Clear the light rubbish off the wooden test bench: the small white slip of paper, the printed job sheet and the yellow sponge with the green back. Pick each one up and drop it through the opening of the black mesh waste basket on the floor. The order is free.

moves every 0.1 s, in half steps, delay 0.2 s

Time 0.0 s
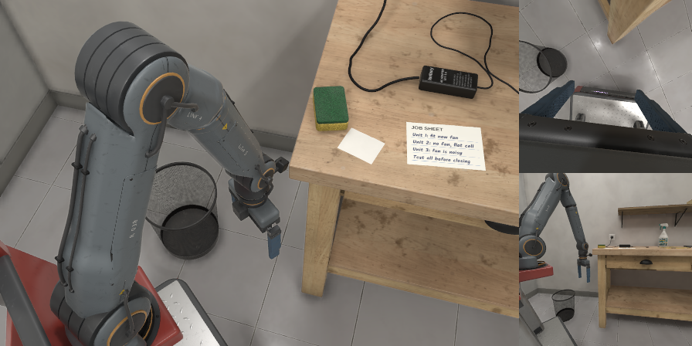C556 R488777393500600500557500418128e459610361

hold
R496488497
R491472493
R488446485
R487424479
R491402475
R498394472500498500500
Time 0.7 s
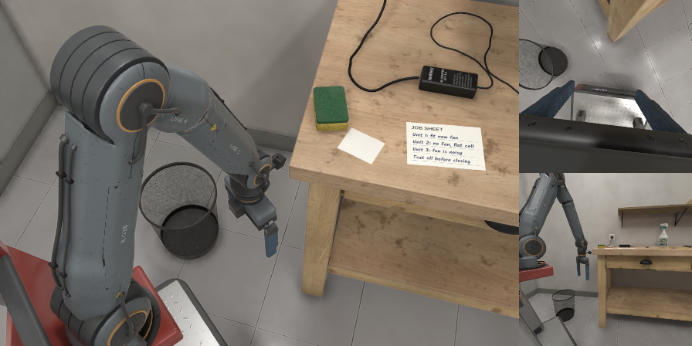C556 R486769391501600501557500418128e454607356

R511388472500494500500
R521388473498490502500
R531390474498488502500
R541394475498484500500
R550398478498480500500
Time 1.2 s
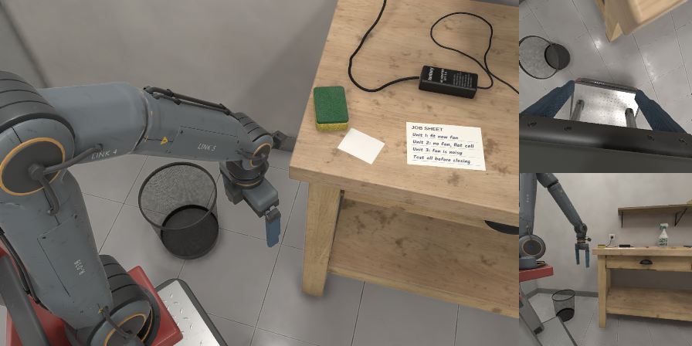C556 R488741384500600501561501421128e434599332

R558400481498478500500
R565404488498476500500
R574408493498474500460
R581416500498472500460
R587424505500472500460
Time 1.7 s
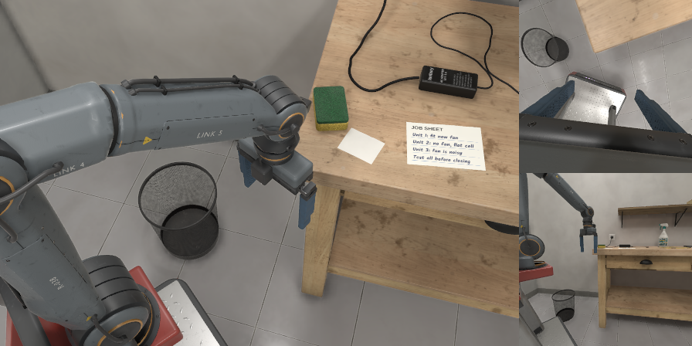C556 R502715379500600501575501434128e425599324

R592434512500472500500
R599442520500472498460
R603450529498472498478
R603458535498472498500
R604468543500474500500
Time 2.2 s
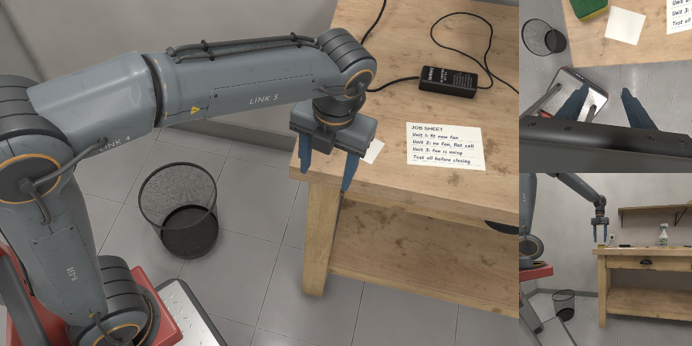C556 R525697381500600501589500455066e435599331

R605474547500476500500
R603482551500480498500
R602486556502482498500
R600490558502486498500
R600496560500488500500
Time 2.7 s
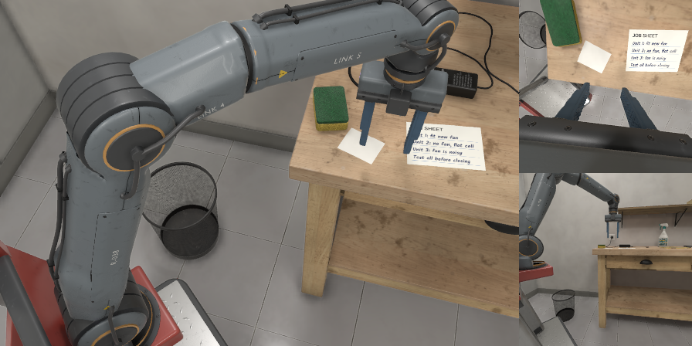C556 R552689393500600499597500475066e459605343

R599500562
R599506562502496498500
R588508557
R573514549
R551518538
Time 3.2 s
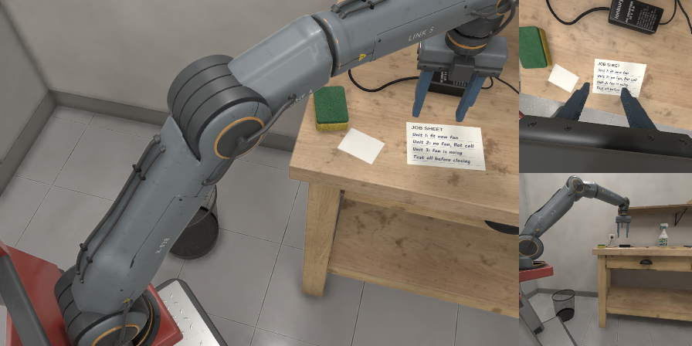C556 R577688408500600500599500483066e484621357

R531520524
R513514510
R504508503
R500500500500500500500
hold
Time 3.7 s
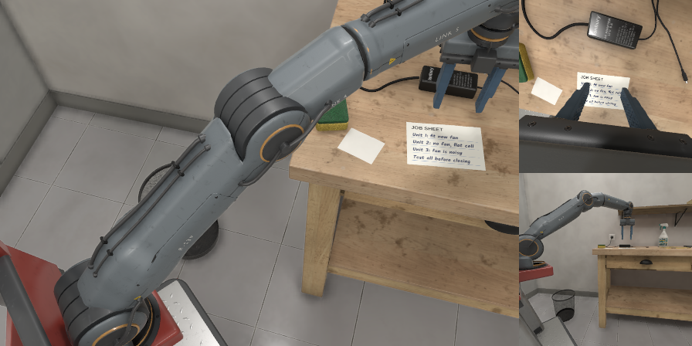C556 R587692415500600500599500483066e496634365

hold
R500500500
R497512490
R493530477500498500500
R489550463500496500500
R489570457500494500500
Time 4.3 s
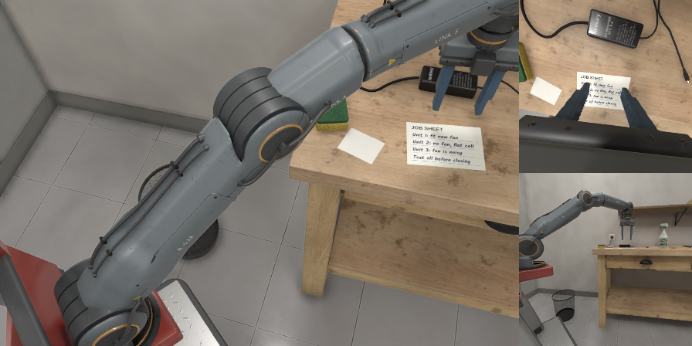C556 R587693414500600500599500483066e496634365

R489570463500494500500
R493558479
R497538494
R500520498
R500510500
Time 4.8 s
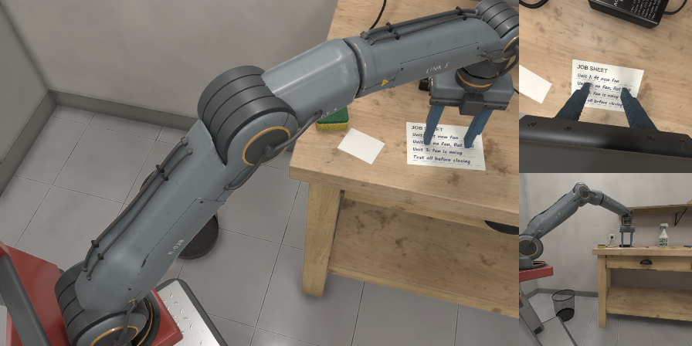C556 R585709406500600500599500487066e492628359

R500508500
R500510500
hold
R500508500
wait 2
R498508500500500500490
hold
R500508498500500500490
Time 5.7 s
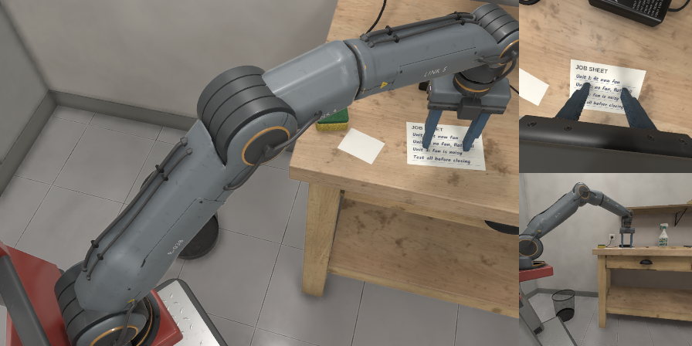C556 R585711406500600500599500487066e492628359

hold
R499508496
R499508496498500500490
R499508496498500500490
R499508496500500500490
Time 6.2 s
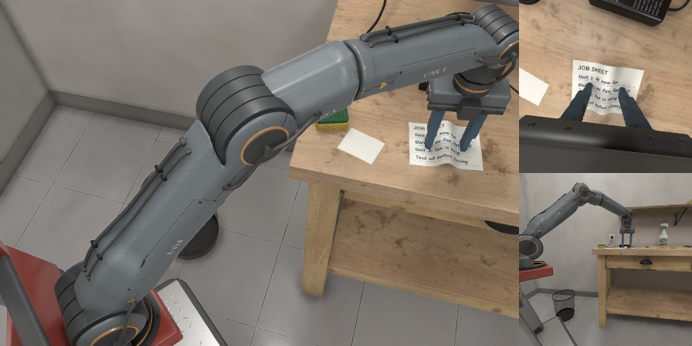C556 R585711406501600500599500487047e492627359

R499508496500500500490
R499508496498500500490
R499508496498500500490
R499508496500500500490
R499508494500500500490
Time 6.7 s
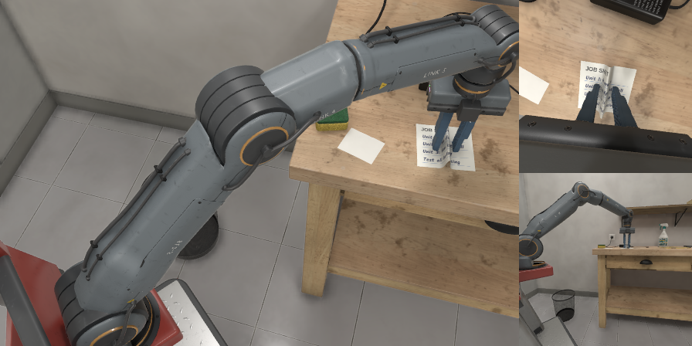C556 R584711405501600500599499487026e491627359

R499508496498500500492
R500508498498500500492
R500508500500500500495
hold
hold
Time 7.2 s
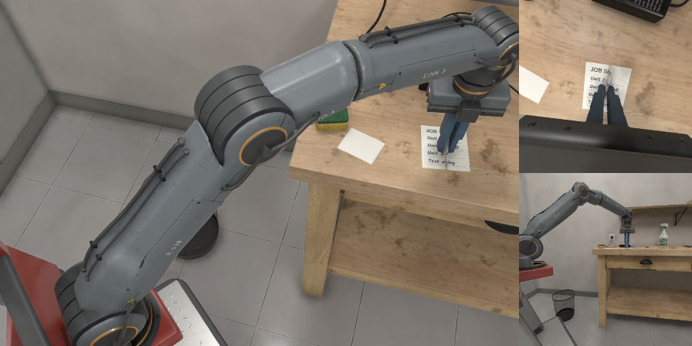C556 R584711405501600500599499487002e491627359

R500494498
R498476500
R488448503
R479432509
R471432510
R469446512
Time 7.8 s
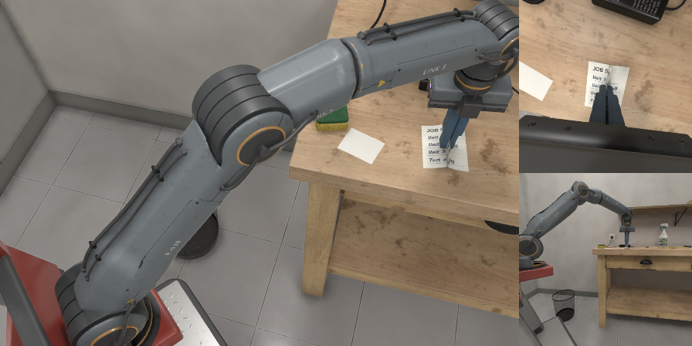C556 R583706405501600500599499487002e490625358

R473462509
R481478506
R488490503
hold
hold
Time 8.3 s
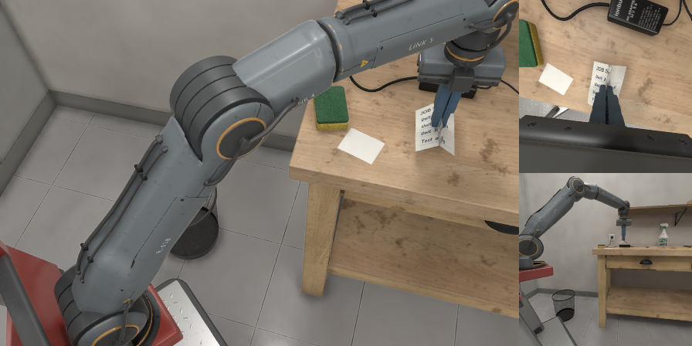C556 R577693407501600500599499487002e484621357

hold
R483494506
R463486513
R438476522
R421470526
R403464532
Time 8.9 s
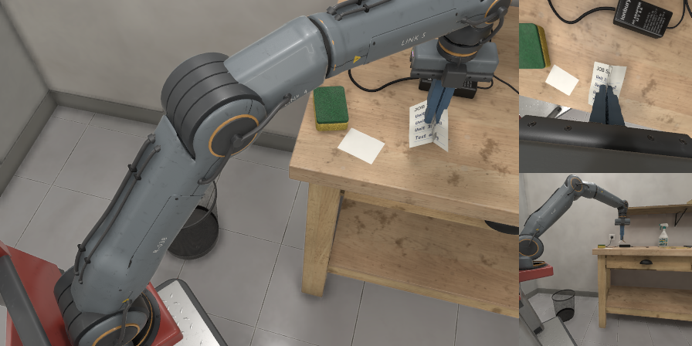C556 R572692409501600500599499487002e481619357

R398464535
R394468538
R392472536
R390480536
R388488538
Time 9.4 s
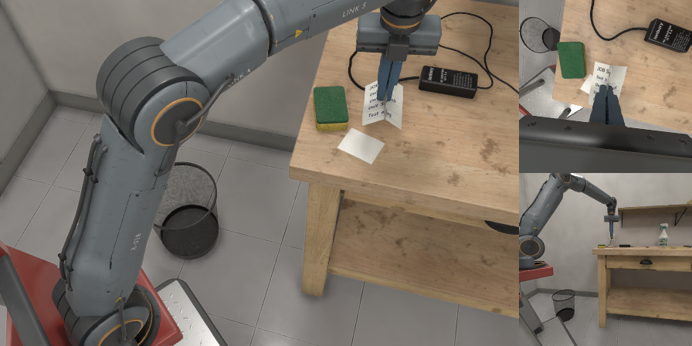C556 R549684417501600500599499487002e464610354

R388500538500498502500
R390510536
R392524536
R396538535500498502500
R402554535
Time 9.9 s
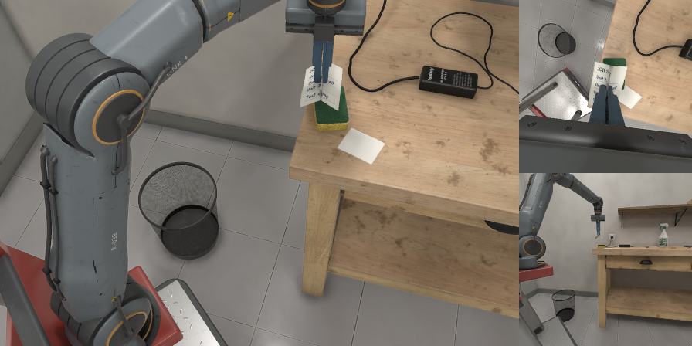C556 R520682427501600500599499488002e449604350

R409566532
R415576529500498502500
R421580526
R425586526
R429590525
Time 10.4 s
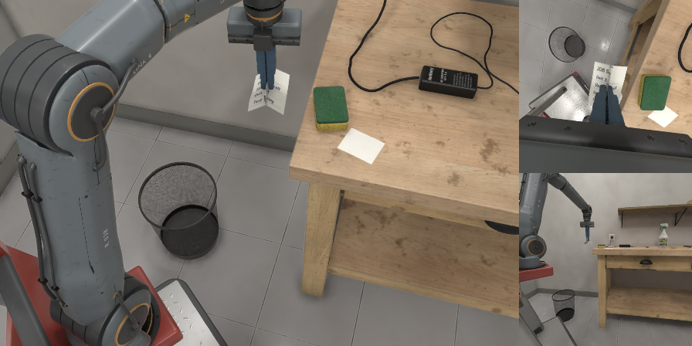C556 R495697435501600500599499489002e441602349

R433594525502498500500
R436596522502496500500
R438596522
R440598522500498502500
R442598519500498502500
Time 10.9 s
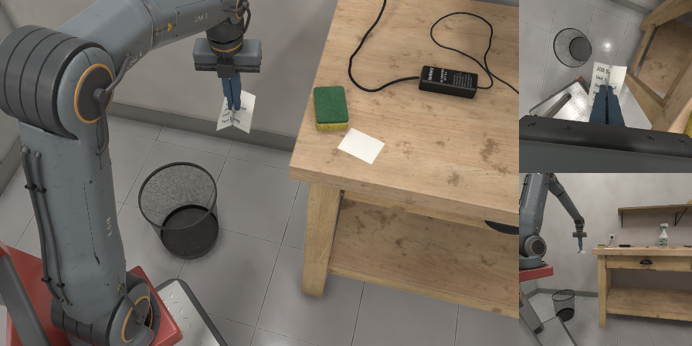C556 R477720442501600500600499491002e440604356

R442600519
R442598521502498500500
R442600519
R442598519
R442600519500498502500
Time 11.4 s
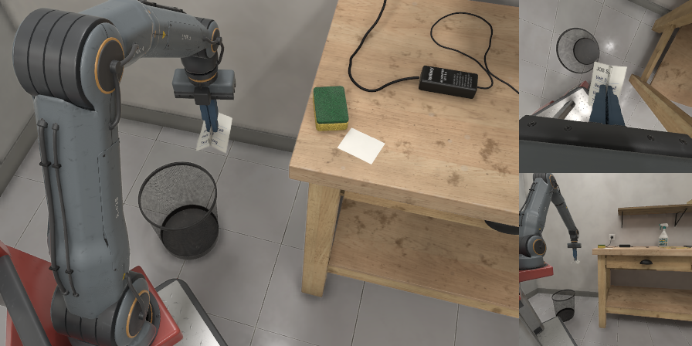C556 R462746447501600499600499492002e439609370

R442600521
R442600521502498502500
R442598521502498500500
R442598519
R444602519
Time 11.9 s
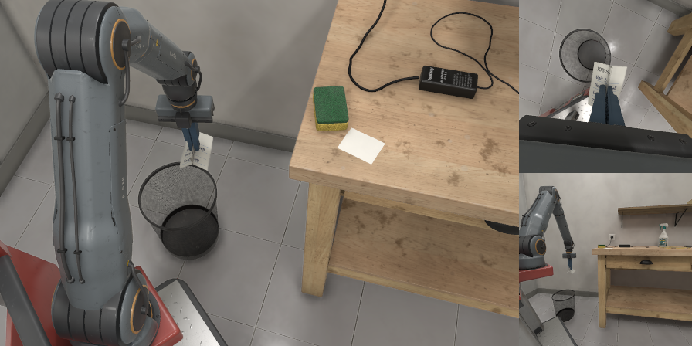C556 R447772453500600499600500494002e437620389

R446602519502498502500
R450604516
R454604516
R459608513
R463610513
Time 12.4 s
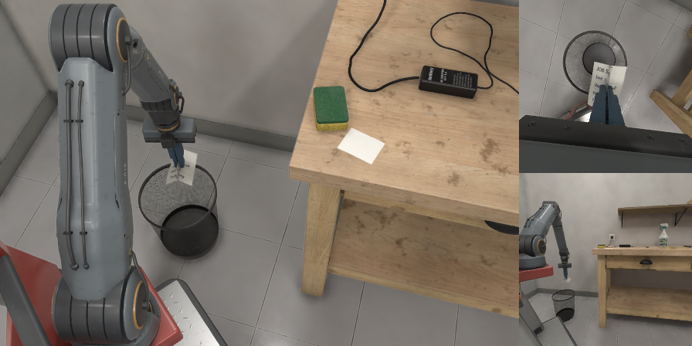C556 R433799458500600500600500495002e430637407

R471612510
R477612507
R485598506
R492580503
R496554501
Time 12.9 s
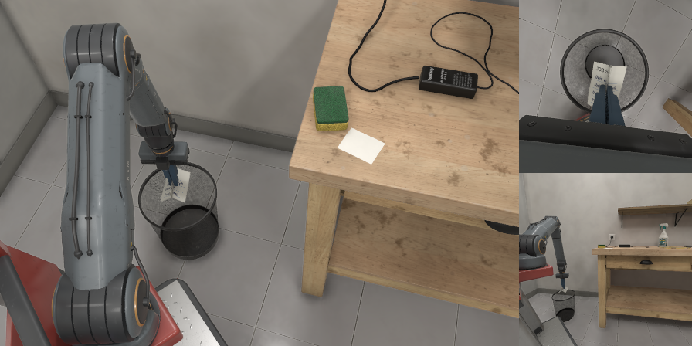C556 R424828461500600500600500495002e424660422

R498536498500500500540
R500518502500500500540
R500508500500500500540
R500500500500500500540
R500500500500500500540
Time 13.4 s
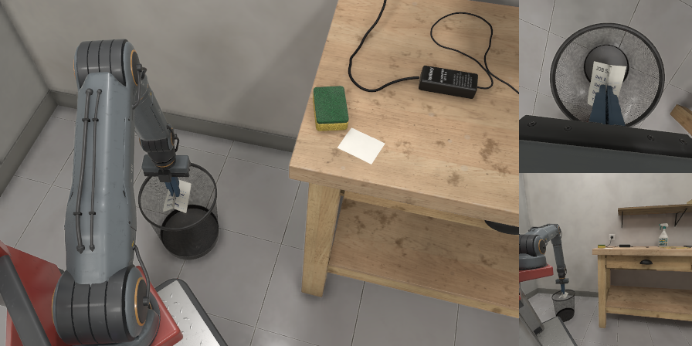C556 R423842462500600500600500495002e423672426

R500500500500500500530
hold
hold
hold
hold
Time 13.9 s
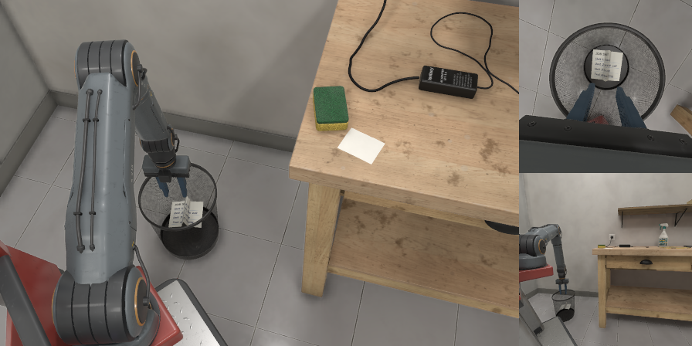C556 R423842462500600500600500495056e423673427

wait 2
R502480500
R502458500
R506430499
R510412499
R518396496
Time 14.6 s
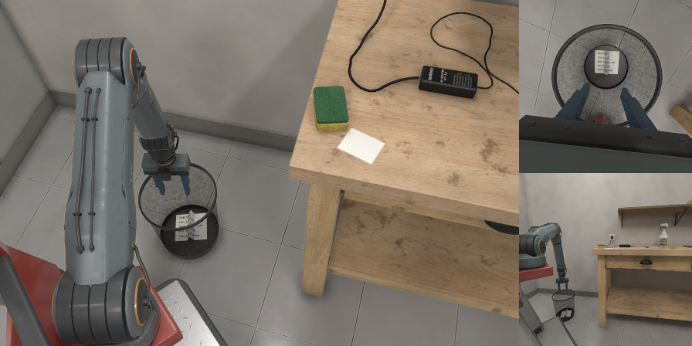C556 R423838462500600500600500495066e424669425

R525390493
R535388490
R543390489
R549396486500498500500
R552398483
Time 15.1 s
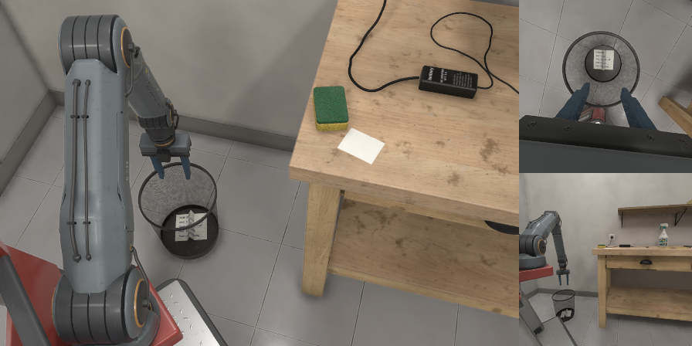C556 R428812460500600500600500495066e428647414

R556400483
R560400482498498498500
R562402482
R560402482
R560400482498498500500
